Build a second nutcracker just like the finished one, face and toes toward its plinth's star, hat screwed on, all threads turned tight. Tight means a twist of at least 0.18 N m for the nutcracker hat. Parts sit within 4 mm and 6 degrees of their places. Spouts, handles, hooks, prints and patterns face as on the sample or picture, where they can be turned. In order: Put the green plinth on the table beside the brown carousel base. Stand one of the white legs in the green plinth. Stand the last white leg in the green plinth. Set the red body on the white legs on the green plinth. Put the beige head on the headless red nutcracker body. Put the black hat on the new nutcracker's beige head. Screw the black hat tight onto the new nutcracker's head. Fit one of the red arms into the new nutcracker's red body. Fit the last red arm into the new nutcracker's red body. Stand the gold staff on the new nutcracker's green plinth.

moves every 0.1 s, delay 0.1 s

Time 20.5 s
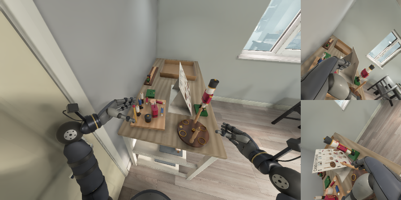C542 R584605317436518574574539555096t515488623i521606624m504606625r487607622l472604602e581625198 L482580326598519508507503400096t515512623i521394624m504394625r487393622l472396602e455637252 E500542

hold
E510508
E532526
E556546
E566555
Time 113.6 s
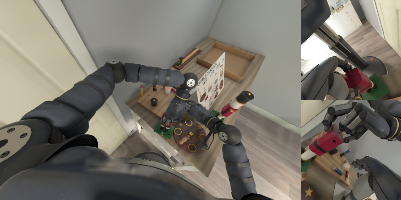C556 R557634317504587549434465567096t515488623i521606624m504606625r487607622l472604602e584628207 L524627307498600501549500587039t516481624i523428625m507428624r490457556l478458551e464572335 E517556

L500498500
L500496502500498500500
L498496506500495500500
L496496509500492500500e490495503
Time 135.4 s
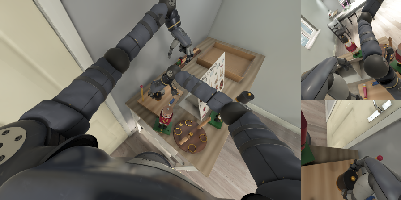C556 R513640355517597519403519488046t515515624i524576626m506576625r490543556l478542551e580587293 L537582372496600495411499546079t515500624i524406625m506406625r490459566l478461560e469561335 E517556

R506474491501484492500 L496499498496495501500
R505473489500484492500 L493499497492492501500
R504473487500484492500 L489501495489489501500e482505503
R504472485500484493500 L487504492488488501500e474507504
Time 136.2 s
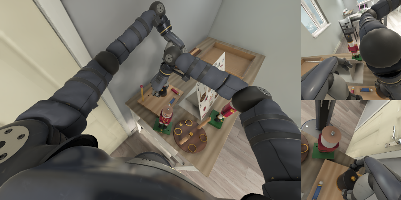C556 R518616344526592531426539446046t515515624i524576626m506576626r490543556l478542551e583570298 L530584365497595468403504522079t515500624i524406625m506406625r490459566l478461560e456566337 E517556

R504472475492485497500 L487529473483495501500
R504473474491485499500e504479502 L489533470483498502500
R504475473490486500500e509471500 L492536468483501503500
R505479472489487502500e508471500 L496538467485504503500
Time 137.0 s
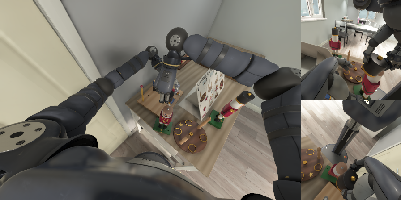C556 R521596321513598515457519412046t515515624i524576626m506576626r490543556l478542551e588553298 L523612338489569429402504519079t515500624i524406625m506406625r490459566l478461560e446592328 E517556

R505498481489493509500e512503494 L511529469490510506500
R503505487492495507500 L507522475493507504500
R501510492495498504500t502513499 L502515481497504502500
R499507497 L499507490499502501500
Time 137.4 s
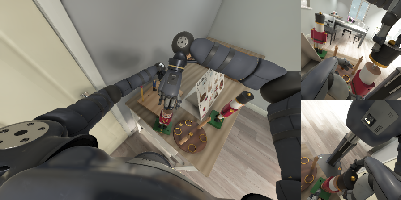C556 R522596312499600501466501406046t515515624i524576626m506576626r490543556l478542551e592555296 L525625325474556422405500532079t515500624i524406625m506406625r490459566l478461560e454599324 E517556

hold
hold
hold
hold
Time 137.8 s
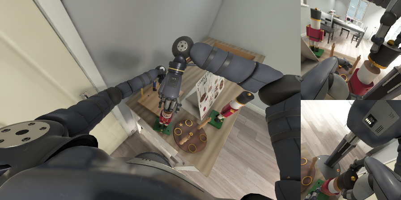C556 R522598311498600499466498406046t516515625i524576626m506576626r490543556l478542551e593557295 L526627322472555422406500534079t515500624i524406625m506406625r490459566l478461560e454600323 E517556

hold
L498502494
L496505487
L495507486
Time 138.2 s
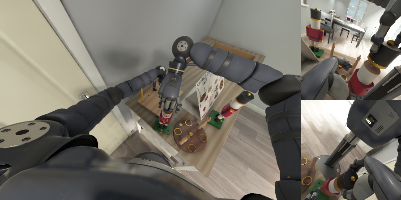C556 R522598312498600499466498406046t516515625i524576626m506576626r490543556l478542551e593557296 L525627322472555422406500534079t515500624i524406625m506406625r490459566l478461560e453601323 E517556

L496508488
L497507490
L497506491t500496500i500505500m500504500
Rt500513498 L497505493t500495500i500506500m500505500
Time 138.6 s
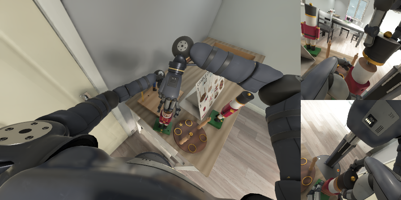C556 R522597312498600499466498406046t516515625i524576626m506576626r490543556l478542551e593557296 L524630316472555422406500534079t515500624i524406625m506406625r490459566l478461560e450604320 E517556

L498504495t500495500i500506500m500505500
L499502497t500495500i500506500m500505500
Lt500495500i500506500m500505500
Lt499495500i500505500m500505500
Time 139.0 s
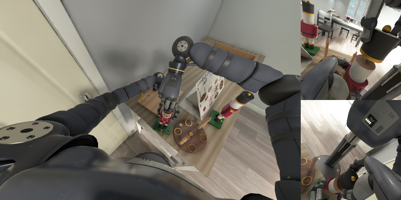C556 R522597312498600499466498406046t516515624i524576626m506576626r490543556l478542551e593557296 L523632313472555422406500534067t516494624i524414625m506412625r490459566l478461560e448606319 E517556

Lt499500500i500501500m500505500
Lt500499500m500501500
Lt501488500i500506500m500505499r500500498l501500499
Lt501476497i499512499m500510498r500500497l501500497
Lt502469495i499515499m500514497
Lr500500497l501500497
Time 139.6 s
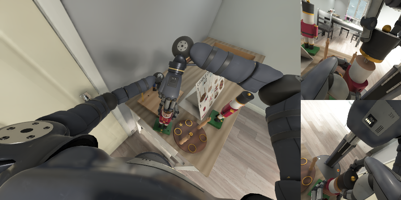C556 R522597312498600499466498406046t516515624i524576626m506576626r490543556l478542551e593557296 L523632313472555422406500534061t515492624i524416625m506416625r490459565l479461559e448606319 E517556

R500503500501500499500 Lt502470495i499517498m499516497r500500497l501500497
R499507500501500498500
R499507500 Lr500500497l500500498
R499505501
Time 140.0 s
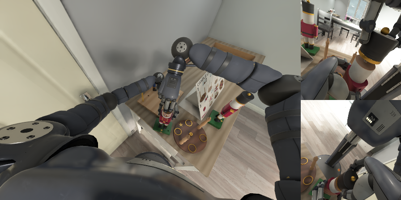C556 R522598312499600500466500406046t516515624i524576626m506576626r490543556l478542551e593558296 L523632313472555422406500534059t515491624i524417625m506416625r490460562l479461555e448606319 E517556

R499504500 Lt502469495m500515497r500499497l500499498
R500505499
hold
R500501500 Lr500499498l500499499
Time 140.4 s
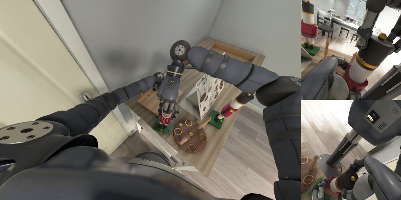C556 R522601312500600500466500406046t516515624i524576626m506576626r490543556l478542551e592559296 L523632313472555422406500534059t515491625i524417625m506417625r490459559l479460553e448606319 E517556

hold
hold
R500500500 L500500500r499499499l500499499
R500501500500503500500
R500501500500518500500
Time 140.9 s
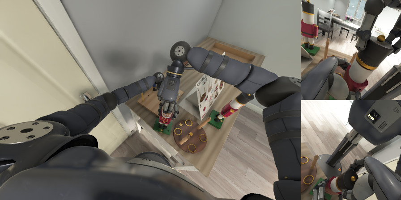C556 R522602312500600500465500406046t516515624i524576626m506576626r490543556l478542551e592559296 L523632313472555422406500534059t515491625i524417625m507417625r490458556l478458551e448606319 E517556

R500500500500535500500e528501484 L500501500
R501500500500543500500
R501500500500544500500e535498476
R501500500500544500500
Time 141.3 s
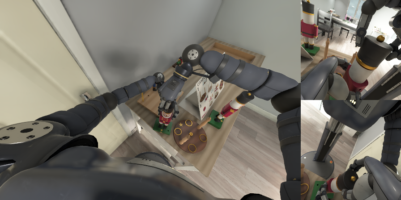C556 R522602312500600500429500429046t516515624i524576626m506576626r490543556l478542551e602560290 L523632314472555422406500534059t516491625i524417625m507417625r489458556l478458551e448605319 E517556

R500500500500544500500
R500500500500542500500e526491477
R501501500501541500500t500509499i499495499m500495499
R501501500501539500500t500503500i500498500m500498500
